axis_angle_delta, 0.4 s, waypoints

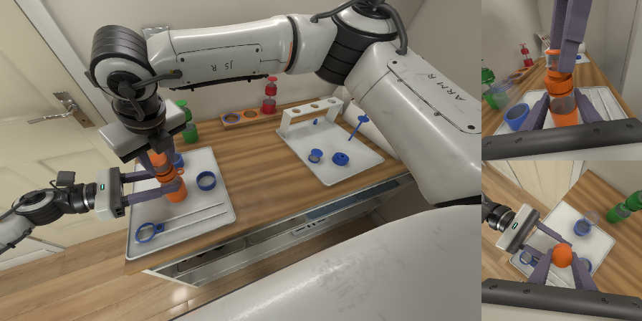R 460 74 1030, 29 18 -94, 50 -86 -1, 42. L 468 73 950, 14 -95 -27, -99 -15 0, 56. Base. Head -20 49. Camera 143 -27 1342, 62 -23 -75, -34 -94 0

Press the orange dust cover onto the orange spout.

right position: 0.4 0.2 -0.3; rotation: -0.51 0.86 -0.02 5.2; gripper: 3.1
left position: 0.0 0.0 0.0; rotation: -0.16 0.98 0.08 0.1; gripper: 4.7
base: 0.0 0.0 0.0
